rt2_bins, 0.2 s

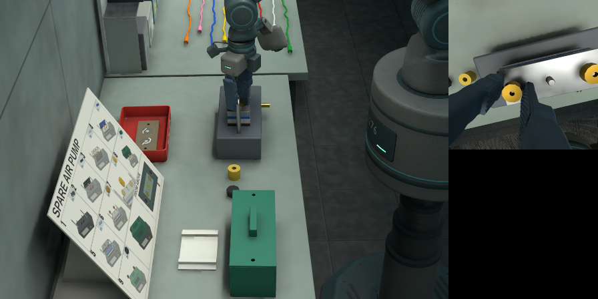R 486 -119 131, 0 0 -100, -76 -65 0, 29. Camera 965 1348 1146, -22 -77 -60, -95 30 -2

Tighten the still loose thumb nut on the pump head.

0 129 128 128 128 128 144 173
